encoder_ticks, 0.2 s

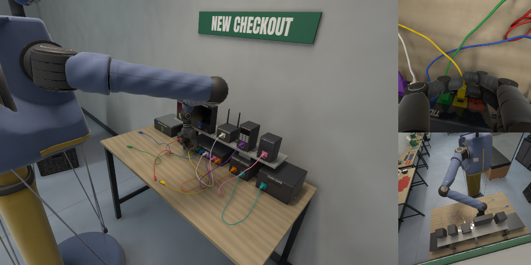R joints 82 34 -109 96 -71 -16 61, 758 -214 34, 7 -11 -99, -1 99 -11, 0, tips 0 -14 158, 15 4 159, -15 13 160. Torso joints 834. Base. Camera -145 -1050 787, 68 58 -45, 67 -74 6
2981,2438,809,3138,1244,1868,2737,0,0,-14,158,15,4,159,-15,13,160,834,0,0,2048

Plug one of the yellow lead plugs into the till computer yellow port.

2981,2437,810,3135,1244,1869,2736,0,0,-10,155,15,1,158,-15,9,158,834,0,0,2048
